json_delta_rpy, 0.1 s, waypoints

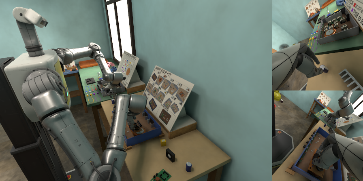R 414 -158 106, 0 -1 -100, 0 100 -1, 7, tips 16 34 134, 17 66 135, 7 49 68, -11 47 60. L 424 319 69, 0 0 -100, 51 -86 0, 6, tips 16 -35 135, 17 -67 135, 7 -47 80, -11 -43 71. Base. Camera 214 -849 684, 31 84 -44, 92 -38 -8

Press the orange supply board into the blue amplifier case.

{"right": {"position": {"x": -0.3, "y": 77.4, "z": -5.1}, "rotation": {"roll": 0.6, "pitch": 0.1, "yaw": 0.5}, "grip": 0.00, "thumb": {"thumb_x": 2.8, "thumb_y": 27.9, "thumb_z": -10.7}, "index": {"index_x": 4.9, "index_y": -26.4, "index_z": -11.0}, "middle": {"middle_x": -0.1, "middle_y": -1.0, "middle_z": 1.3}, "ring": {"ring_x": 0.0, "ring_y": -0.6, "ring_z": 0.1}}, "left": {"position": {"x": -0.2, "y": 0.0, "z": -0.1}, "rotation": {"roll": 0.0, "pitch": 0.2, "yaw": 0.5}, "thumb": {"thumb_x": -0.4, "thumb_y": 0.3, "thumb_z": -0.5}, "index": {"index_x": -0.3, "index_y": 0.2, "index_z": 0.0}, "middle": {"middle_x": -0.5, "middle_y": -0.3, "middle_z": -0.5}, "ring": {"ring_x": 0.0, "ring_y": -0.2, "ring_z": -0.3}}}
